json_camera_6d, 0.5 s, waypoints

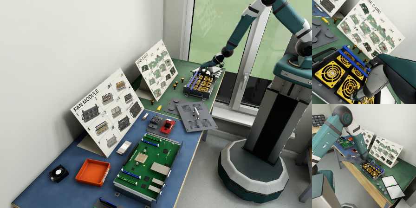R 342 -191 1458, 0 78 62, -91 -26 32, 54, tips 15 -1 124, 15 92 127, 7 43 74. Base. Camera 832, 0 -79 -62
{"arm": {"position": [0.342, -0.191, 1.458], "rotation": [-0.412, 0.566, -0.714, -0.911, -0.257, 0.322], "gripper": 0.054, "thumb": [0.015, -0.001, 0.124], "index": [0.015, 0.092, 0.127], "middle": [0.007, 0.043, 0.074]}, "base": [0.000, 0.000, 0.000]}

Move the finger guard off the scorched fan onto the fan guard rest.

{"arm": {"position": [0.359, -0.171, 1.464], "rotation": [-0.410, 0.568, -0.714, -0.912, -0.261, 0.316], "gripper": 0.036, "thumb": [0.015, 0.012, 0.124], "index": [0.015, 0.084, 0.125], "middle": [0.007, 0.043, 0.073]}, "base": [0.000, 0.000, 0.000]}
